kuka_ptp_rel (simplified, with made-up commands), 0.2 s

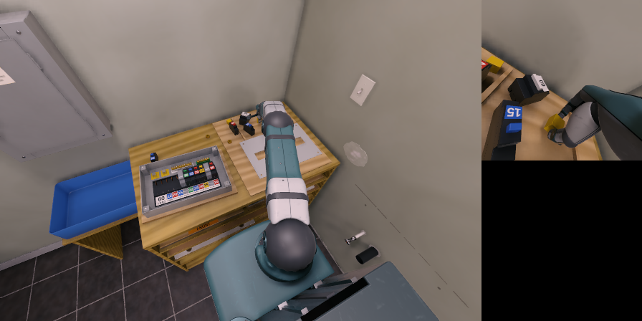R joints 26 79 47 8 -5, 778 -332 71, 11 -11 -99, 92 -36 14, 12, tips 15 26 125, 15 63 126, 7 44 64. Torso joints 748. Base. Head -24 54. Camera 7 142 870, 54 -24 -81, -41 -91 0

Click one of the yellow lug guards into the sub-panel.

PTP_REL {A1 -1.53, A2 -6.22, A3 7.73, A4 -1.29, A5 0.09}
GRIP(0.0)
